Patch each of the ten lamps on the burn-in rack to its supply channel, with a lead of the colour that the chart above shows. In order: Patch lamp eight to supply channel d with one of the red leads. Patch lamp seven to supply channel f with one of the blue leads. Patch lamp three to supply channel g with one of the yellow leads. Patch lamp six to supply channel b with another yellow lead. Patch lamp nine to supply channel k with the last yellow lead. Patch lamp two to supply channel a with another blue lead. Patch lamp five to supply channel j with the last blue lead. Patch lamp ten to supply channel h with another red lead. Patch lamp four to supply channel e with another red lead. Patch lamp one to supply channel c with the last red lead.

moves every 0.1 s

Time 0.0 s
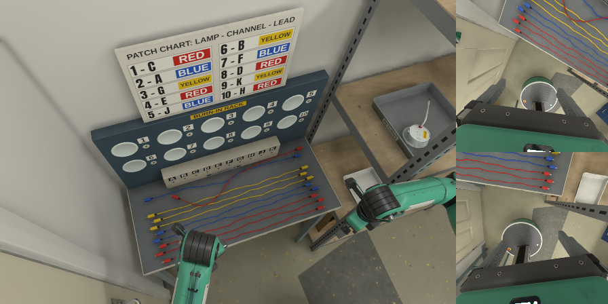C561 R600744318499600500580500560110e682727339 L484737285500600499580501561110e472719202

R501499499 L501499499
R500500498
R499501496498501501500
R497503491496503503500 L500499499
R494505486493506505500
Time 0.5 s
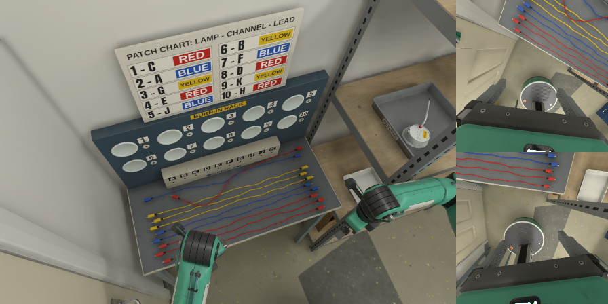C561 R599745316497600497581504559110e683728338 L484737285500600499580501561110e472719202

R492506480489509506500e505508496
R490506474485511507500e507509495
R488505470482514508500e508512493
R486503465478517508500e510515491
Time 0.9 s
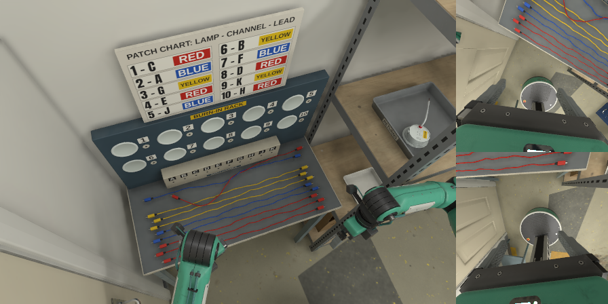C561 R595748306485596478588523541110e686733336 L484737285500600499580501561110e472720202

R485499462474519508500e512518488
R484494460470522507500e514518487
R483488461466525504500e515517486
R483481463462527502500e517517485
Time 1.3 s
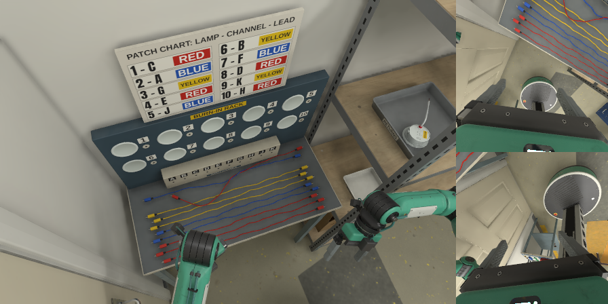C561 R588746289465577447592540497110e692740331 L484737285500600499580501561110e472719202

R483475467458528500500e519519482
R483470475455528498500e520518481
R483465485451528495500e521516480
R485463496448528493500
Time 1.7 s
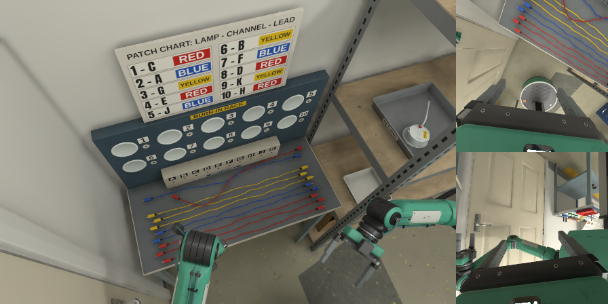C561 R580734279439536429579514440110e700747323 L484737285500600499580501561110e472719202

R487463507445527491500
R489467519443526490500
R492473530441524489500
R496481539441523490500
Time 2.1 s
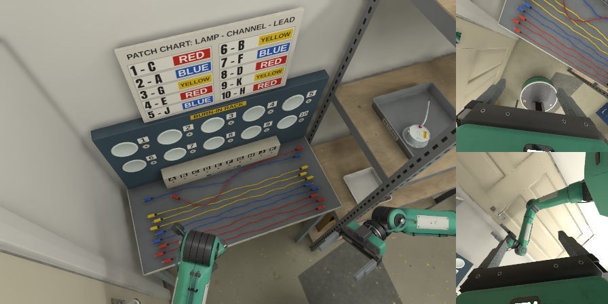C561 R576721285418496442552453429110e711751314 L484737285500600499580501561110e472719202

R499490545442522491500e521508477
R503500550442521492500e520508477
R508510551444520493500e519505478
R513519550447519494500
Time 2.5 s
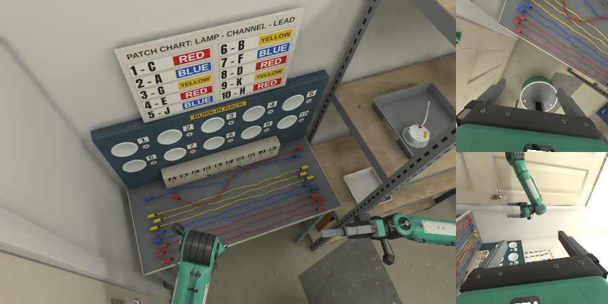C561 R576720308403476491525404491110e720753305 L484737285500600499580501561110e472719202

R517526547450519496500
R520531542454519497500
R522534535458519498500e514497486
R523535529462518498500
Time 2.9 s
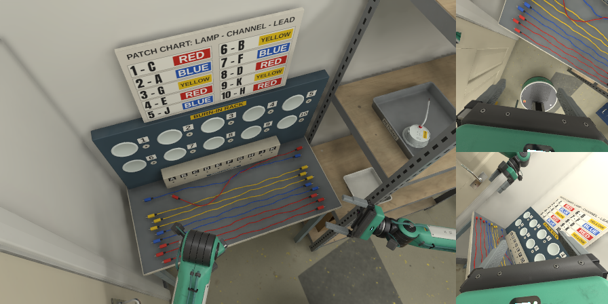C561 R585733326406489531526417550110e728752297 L484737285500600499580501561110e472719202

R523533523467516499500
R522531517473514499500e509497491
R520526513478513499500e507496494
R517521509482511499500e505497496
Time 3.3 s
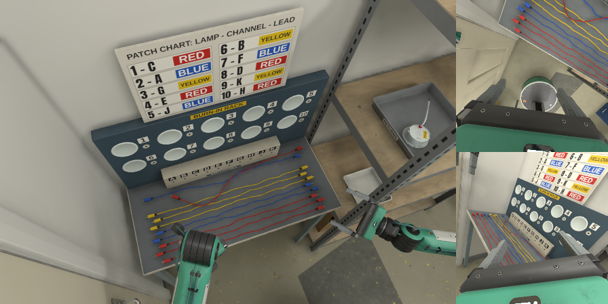C561 R593745334413506550537441572110e733750292 L484737285500600499580501561110e472719202

R513516505487508499500e503498497
R508509502493505500500e501499499
R503504500497502500500e500500501
hold
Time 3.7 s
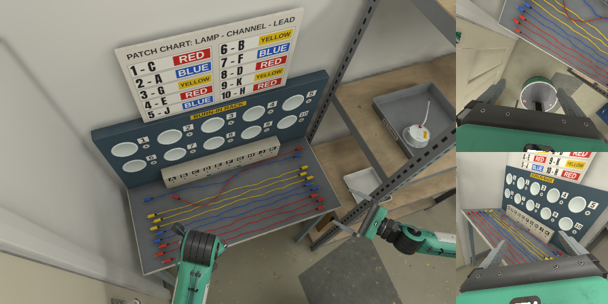C561 R598751336419515557545454577110e734749291 L484737285500600499580501561110e472719202

hold
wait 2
R501499499
R501498498
hold
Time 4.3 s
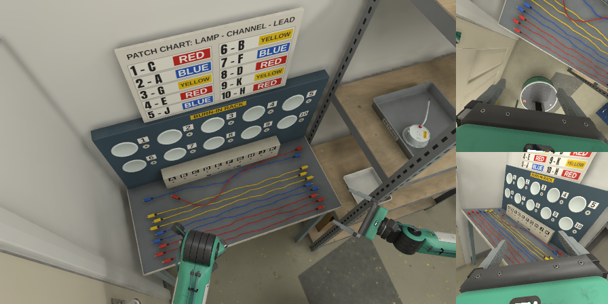C561 R598751336419515556545454577110e734749291 L484737285500600499580501561110e472719202

hold
R500499499500501500495 L500501499501500500492
R501502501498502501500 L501508503505500499500e498501493
R501506503496504501488 L502516508510501498488e495500484
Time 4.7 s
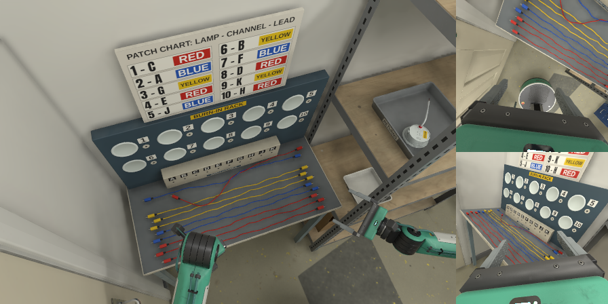C561 R598752337420516558547456577096e734750291 L484740287501600504580497560092e471720200

R502510505495507501500 L503524511515502498500e493501476
R502512506494508502490 L504528514518502497488e496510475
R502514507493509502500 L504530515518502496500e500520477
R503515508493510502490 L504530516519502497488e503525478
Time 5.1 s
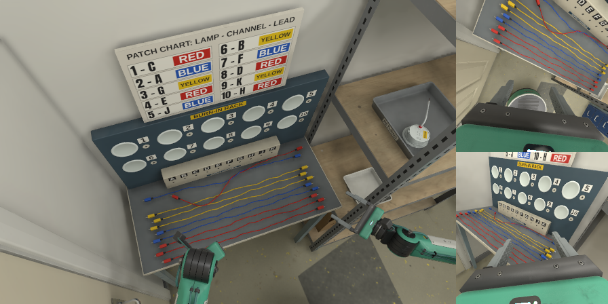C561 R599757340426520565556463575085e730758286 L486751292505597526581481556078e470724190

R503514509493510503500 L505529515519501497500e505527478
R503514508492509503490 L505529515519501497487e506526478
R503515508492509502500 L504529515520501497500
R503515508493510502489 L505529515520501497485
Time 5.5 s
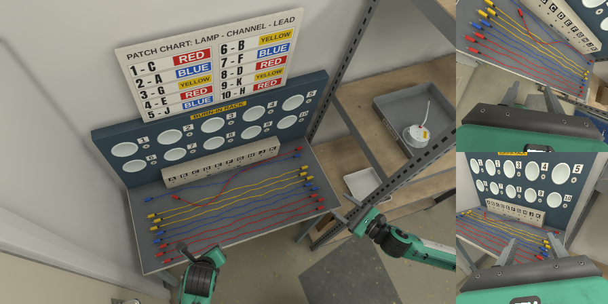C561 R600764344435525572567474570065e724766281 L487764299509585551581463547053e472735181

R503514508493510502500 L506528515519500497500
R503514508493510502489 L506527514519498498484
R502514508493510502500 L507527514519495499500
R502515507492509502487 L509526512518493499500
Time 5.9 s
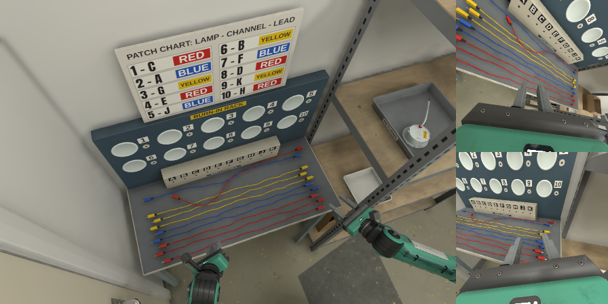C561 R601771348446531578578484561043e717774276 L490776306510568573578449537022e478747174

R502514507493509502500 L511523510516490499500
R502513508493510502491 L513520508514487500500
R501513508493510503500 L514514505510484501500
R500513508493510503500 L514510502507482501503
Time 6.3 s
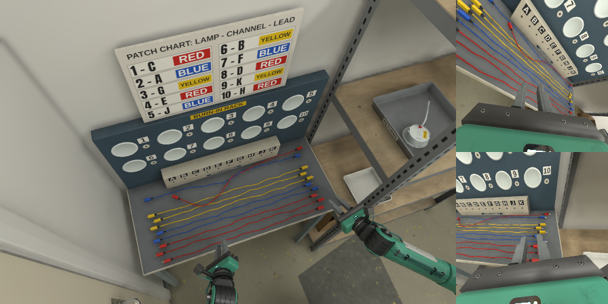C561 R601778352457539581587494549021e709780272 L496785310493551585570442541023e490763171

R499512508493510502500 L512506500505481501500
R498510508493510502500 L512503498503481501496
R496509508494511502500e472512499 L512502497502480501500
R494507508495511501500 L512502496501480501500
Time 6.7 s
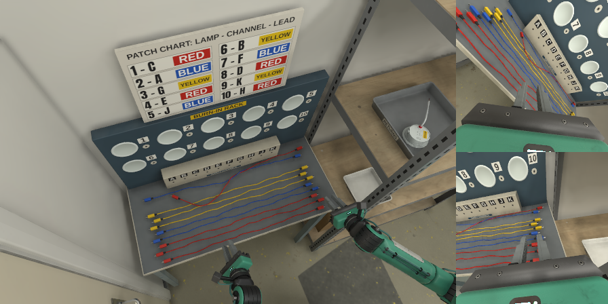C561 R599783356469546583594501535021e698786270 L501787309469547582557440556021e510780173

R492506508495510501500 L511501495501481501500
R492504507496509501500 L511501495501481501500
R494502505497507501500 L510501496501484500500
R496501503498505501500 L508500497500488500500e526508511
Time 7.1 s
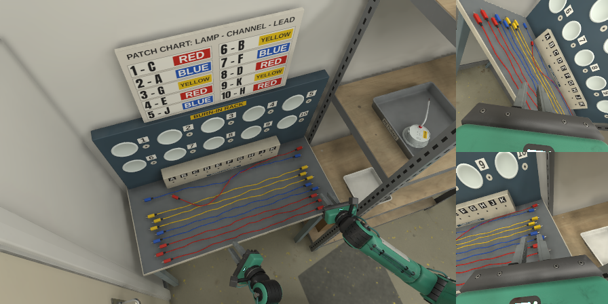C561 R596784359478550584597504524021e685790270 L505788308451546574544440567021e529789179

R498500501499503501500 L504499497500493501500
L501499498
R500499499
hold
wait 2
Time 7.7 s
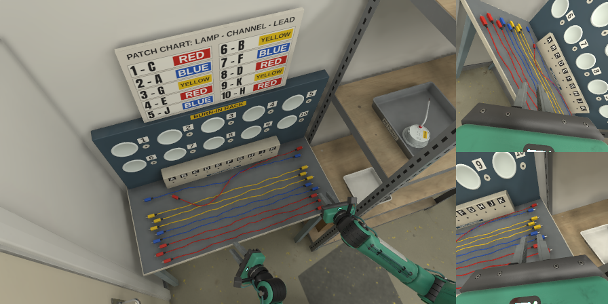C561 R596785359479551584598505521021e683790270 L506788308446546571540440569021e532790180

hold
R501499500
hold
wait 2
B502502498
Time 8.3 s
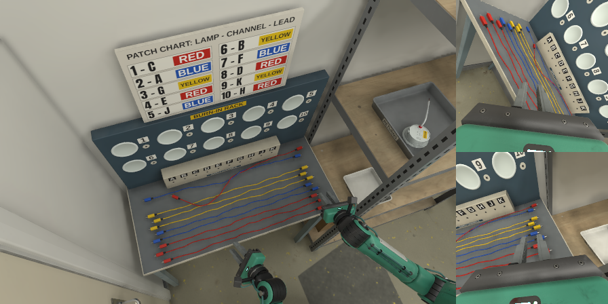C561 R596785359479551584598505521021e683790270 L506788308446546571540440569021e532790180

B509508491
B519516482
L497501500500500499500 B529523473
R496500500 B537529465
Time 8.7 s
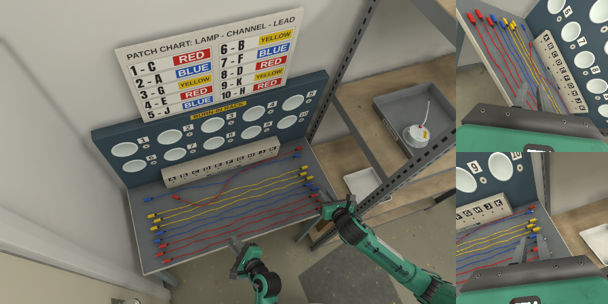C561 R595785363483550585599505516021e677790269 L503788315450546573544440567021e522790187

B544534459
L501499499 B548538456
B549539454
B548538454
